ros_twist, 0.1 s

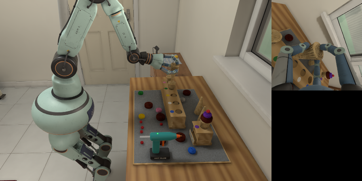R 547 86 1021, 93 9 -35, 25 -87 44, 37, tips 0 -32 146, 16 9 146, -25 16 146. Base. Camera 305 -843 1487, 1 83 -56, 100 -3 -3

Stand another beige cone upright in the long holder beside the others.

twist: {linear: {x: -0.012, y: -0.117, z: -0.139}, angular: {x: -0.08, y: -0.19, z: -0.27}}
gripper: {position: 0.023}
thumb: {thumb_x: 0.000, thumb_y: 0.000, thumb_z: 0.000}
index: {index_x: 0.000, index_y: 0.000, index_z: 0.000}
middle: {middle_x: 0.000, middle_y: 0.000, middle_z: 0.000}
cmd_vel: {linear: {x: 0.000, y: 0.000}, angular: {z: 0.00}}
